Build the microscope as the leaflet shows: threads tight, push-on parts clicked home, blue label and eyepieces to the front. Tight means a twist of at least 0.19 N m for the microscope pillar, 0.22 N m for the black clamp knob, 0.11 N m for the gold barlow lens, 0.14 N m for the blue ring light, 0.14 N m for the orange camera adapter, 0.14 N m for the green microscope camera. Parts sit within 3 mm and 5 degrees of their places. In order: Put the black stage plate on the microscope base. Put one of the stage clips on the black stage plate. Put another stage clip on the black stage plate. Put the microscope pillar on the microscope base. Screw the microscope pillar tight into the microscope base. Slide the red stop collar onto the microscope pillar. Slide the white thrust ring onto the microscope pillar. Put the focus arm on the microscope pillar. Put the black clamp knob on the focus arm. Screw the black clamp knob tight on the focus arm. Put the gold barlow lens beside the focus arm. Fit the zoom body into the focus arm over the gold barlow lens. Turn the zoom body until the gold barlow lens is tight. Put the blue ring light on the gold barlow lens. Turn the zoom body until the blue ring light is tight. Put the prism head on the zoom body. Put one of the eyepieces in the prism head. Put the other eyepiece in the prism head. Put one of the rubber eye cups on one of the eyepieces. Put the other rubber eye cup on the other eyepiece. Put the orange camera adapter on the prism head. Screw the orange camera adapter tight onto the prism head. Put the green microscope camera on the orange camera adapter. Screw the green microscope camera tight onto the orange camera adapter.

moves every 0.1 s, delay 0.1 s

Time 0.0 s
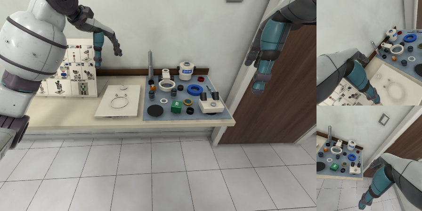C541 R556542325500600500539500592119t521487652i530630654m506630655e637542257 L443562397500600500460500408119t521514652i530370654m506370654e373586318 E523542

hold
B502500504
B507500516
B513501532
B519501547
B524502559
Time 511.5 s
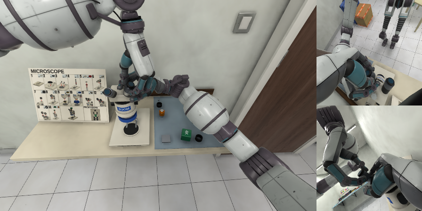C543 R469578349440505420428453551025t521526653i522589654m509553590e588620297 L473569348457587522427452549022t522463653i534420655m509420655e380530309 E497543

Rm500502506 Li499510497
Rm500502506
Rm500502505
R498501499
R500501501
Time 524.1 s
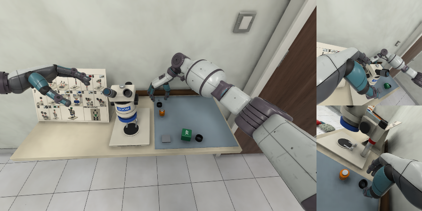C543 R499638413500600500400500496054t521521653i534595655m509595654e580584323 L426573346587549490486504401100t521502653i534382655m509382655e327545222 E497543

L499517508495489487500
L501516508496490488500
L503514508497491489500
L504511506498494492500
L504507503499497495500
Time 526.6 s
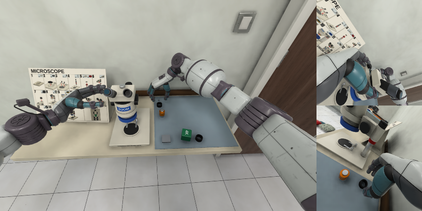C543 R499638413500600500400500496054t521521653i534595655m509595654e580584323 L438590359598500521521487403100t521502653i534382655m509382655e333580224 E497543

R500510500
R500519499500499500500
R500524499
R500520500
R500514500
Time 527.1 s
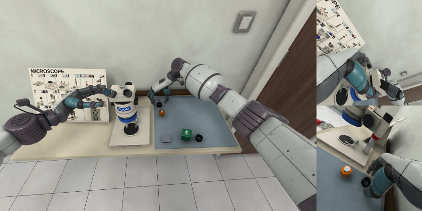C543 R499646413500600500400500495054t521521653i534595655m509595654e579587322 L438590359598500521521487403100t521502653i534382655m509382655e333580224 E497543

R500508500
R500504500
hold
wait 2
Rt500504500i500495499m500497500
Rt500505500i500494499m500495500
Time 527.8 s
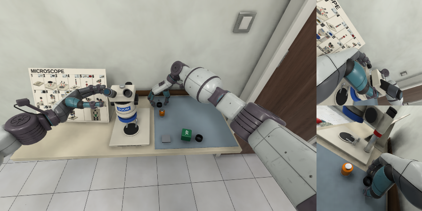C543 R499649413500600500400500495054t521521653i534595655m509595654e577589321 L438590359598500521521487403100t521502653i534382655m509382655e333580224 E497543

Rt500505500i500494500
Rt500504500i500496500m500495500
Rt500504500i500496500m500495500
Rt500504500i500495500m500495500
Rt500504500m500495500
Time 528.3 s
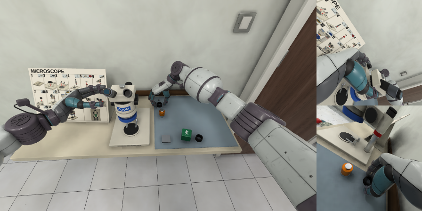C543 R499649413500600500400500495040t521527653i534587654m509588654e577589321 L438590359598500521521487403100t521502653i534382655m509382655e333580224 E497543

Rt500504500i500496500m500495500
Rt500504500i500495500m500495500
Rt500505500i500495500m500495500
Rt500501500i500499500m501500500
R500500500t500507498i499498499m500498499
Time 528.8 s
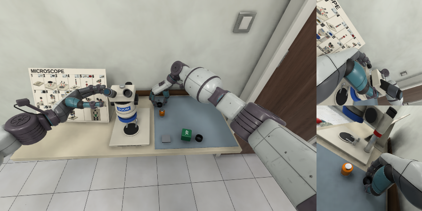C543 R499649413500600500400500495029t521531654i534581655m509581655e578589321 L438590359598500521521487403100t521502653i534382655m509382655e333580224 E497543

R500498500t501513497i499495498m500495498
R500494500t502517496i499492498m499493497
R500488500
R500483500t502516496i499491498m499492497
R500481500i498490497e506490503
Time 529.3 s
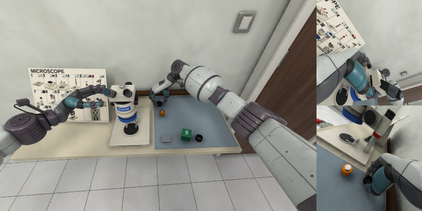C543 R499647413500600500400500495027t521534653i534582655m509580654e578588321 L438590359598500521521487403100t521502653i534382655m509382655e333580224 E497543

R500481500
R500484500
R500491499
R500498500
hold
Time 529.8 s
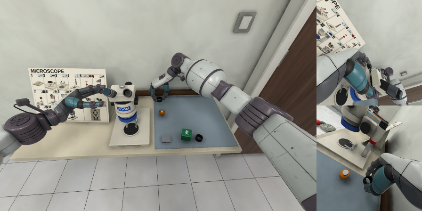C543 R499638413500600500400500495026t521533653i534581654m508580654e580584323 L438590359598500521521487403100t521502653i534382655m509382655e333580224 E497543

hold
hold
E502501
E518506
E546515
E581526
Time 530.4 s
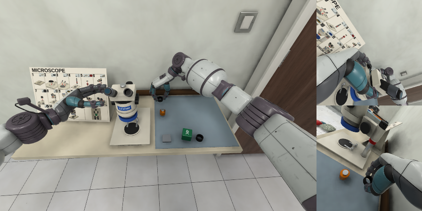C543 R502638413500600500400500497026t521533653i534581654m508580654e582584321 L440590360598500520520487403100t521502653i534382655m509382655e333579227 E498543

E610536
E625541
E623541
E604535
E572524
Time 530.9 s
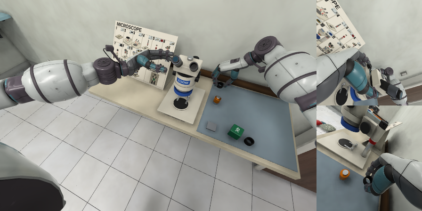C553 R596634386500600500413500549026t521533653i534581654m508580654e617580267 L516587373594500466467487407100t521502653i534382655m509382655e355576314 E529553

hold
hold
hold
hold
hold
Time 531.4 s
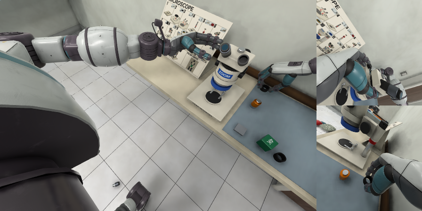C558 R631633358500600500428500569026t521533653i534581654m508580654e622579237 L550585365583500444445487418100t521502653i534382655m509382655e380574348 E543558

hold
R500501500
R500509500
R500518500
R500523500
R500521500
R500514500
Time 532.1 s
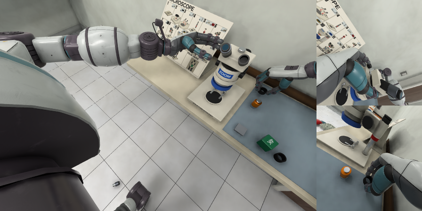C558 R631639358500600500428500569026t521533653i534581654m508580654e621581238 L550585365583500444445487418100t521502653i534382655m509382655e380574348 E543558

R499507500
R500504500
R500503500
R500502500
hold
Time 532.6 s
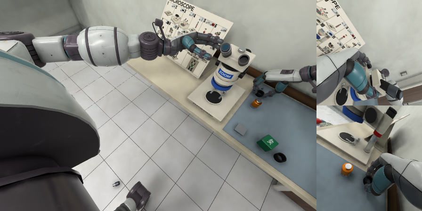C558 R631644358500600500428500569026t521533653i534581654m508580654e620583238 L550585365583500444445487418100t521502653i534382655m509382655e380574348 E543558

hold
Rt501512497i499493498m500495499 L486500509
Rt500504499i500498499m500498499 L473501516
Rt500499500i499500500m500501500 L469502512500499500500e478502481
Ri500501500 L472502503501498500500e479501481
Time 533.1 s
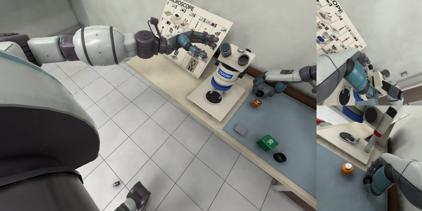C558 R631644358500600500428500569027t521533653i534581654m508580654e619583238 L544585369583500444445487418100t521502653i534382655m509382655e376574345 E543558

Rt501500500i500501500m500501500 L474503499501498501500e479499481
Rt500499500i500501500m500501500 L475504497501498501500
Rt500497500i500503500m500503500 L476504495501498501500
R500500500t500493500i500508500m500508500 L477504494501498500500e481505478
Rt500493500i500509500m500511500 L477504494502497500500e481509475
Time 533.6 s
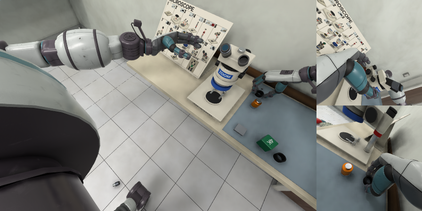C558 R631644358500600500428500569032t521530653i534584655m508582654e619584238 L530587369585503448449488415100t521502653i534382655m509382655e365573334 E543558

Ri500506500m501507500 L476505493502497501500e481509473
R500499500 L473504492502497501500e480508469
R500498500 L470505492502497501500e479512463
R500498500 L467506491502497501500e479514458
R500489500 L461507489502496501500e478518448
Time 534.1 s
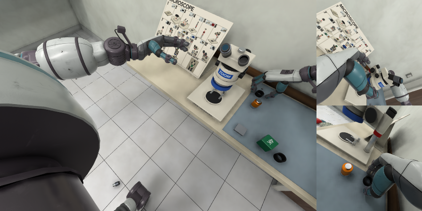C558 R631644358500600500428500569048t521524653i534592655m509592654e620583238 L516590365589507454455490411100t521502653i534382655m509382655e354577318 E543558

R500478500 L454508487503495501500
R499471499 L450509486504494501500
R499470497e508488495 L449509485504494502500
R500471491500501500500e512489487 L450512485503494502500
R501472482500502500500e515492477 L452514485503494503500
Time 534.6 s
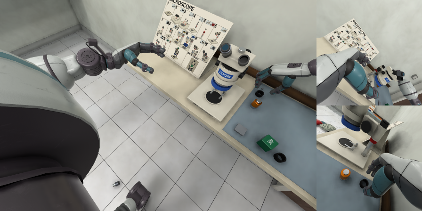C558 R631633358500600500428500569048t521524653i534592655m509592654e623579236 L492594359593512465465494407100t521502653i534382655m509382655e342584285 E543558

R501475468500503501500 L454517484503494504500
R502476456500504501500 L456521482503494505500
R502480449500504501500 L458526481502494506500e500499440
R502480448500504501500 L461529481502494507500e501494446
R502482449499504501500 L465533482502494508500e502491453
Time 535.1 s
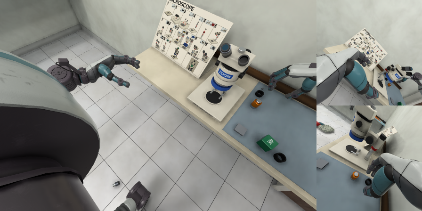C558 R632619340501600501432500573048t521524653i534592655m509592654e632578215 L466605351595522478478497403100t521502653i534382655m509382655e338585249 E543558

R501482449499504501500 L469536482501494509500e502489458
R501484448499505501500 L473540481501494511500e501486464
R501487447499505501500 L475541480500493511500e500482471
R501488447500505502500 L477542481500493511500e497478478
R500490446500505502500 L478543481500494512500e497479484
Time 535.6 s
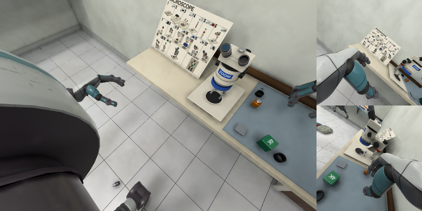C558 R632610312501600500439501579048t521524653i534592655m509592654e637575185 L449625341591539490491497400100t521502653i534382655m509382655e339579226 E543558

R500493446499505501500 L479543481500494513500e495477489
R500496445499506501500 L479542481500493512500e492473496
R500497445499506501500 L479542481500493512500
R499498445500506501500 L479542481500494512500
R498501446500506501500 L479542480500494513500e477454550
